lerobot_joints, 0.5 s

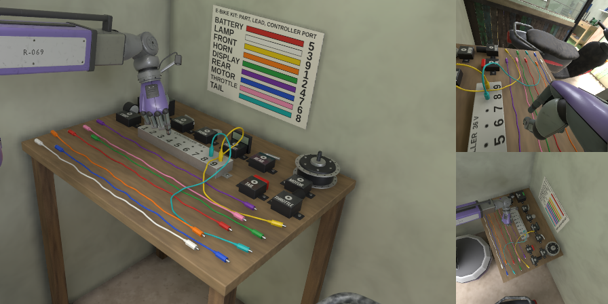R joints -13 80 77 -28 -92 144, 603 26 119, 32 0 -95, -53 -83 -18, 0, tips 15 37 122, 16 62 122, 6 36 87, -9 31 78, -19 32 70. Torso joints 697. Base. Camera -41 -892 663, 61 63 -48, 75 -66 9
{"j1.pos": -13.3, "j2.pos": 80.4, "j3.pos": 77.1, "j4.pos": -28.4, "j5.pos": -91.6, "j6.pos": 144.2, "grip.pos": 0, "thumb_x.pos": 14.9, "thumb_y.pos": 36.8, "thumb_z.pos": 122.0, "index_x.pos": 15.8, "index_y.pos": 61.9, "index_z.pos": 122.1, "middle_x.pos": 5.8, "middle_y.pos": 36.1, "middle_z.pos": 86.7, "ring_x.pos": -8.9, "ring_y.pos": 31.4, "ring_z.pos": 78.2, "little_x.pos": -18.7, "little_y.pos": 32.1, "little_z.pos": 70.4, "t1.pos": 697.1, "forward.pos": 0.0, "left.pos": 0.0, "turn_left.pos": 0.0}

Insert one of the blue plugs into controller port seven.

{"j1.pos": -10.9, "j2.pos": 81.6, "j3.pos": 77.2, "j4.pos": 3.3, "j5.pos": -108.5, "j6.pos": 147.9, "grip.pos": 0, "thumb_x.pos": 15.4, "thumb_y.pos": 40.9, "thumb_z.pos": 120.9, "index_x.pos": 16.5, "index_y.pos": 56.5, "index_z.pos": 121.4, "middle_x.pos": 5.8, "middle_y.pos": 35.9, "middle_z.pos": 86.1, "ring_x.pos": -8.9, "ring_y.pos": 31.3, "ring_z.pos": 77.2, "little_x.pos": -18.1, "little_y.pos": 32.3, "little_z.pos": 70.8, "t1.pos": 697.1, "forward.pos": 0.0, "left.pos": 0.2, "turn_left.pos": 0.0}
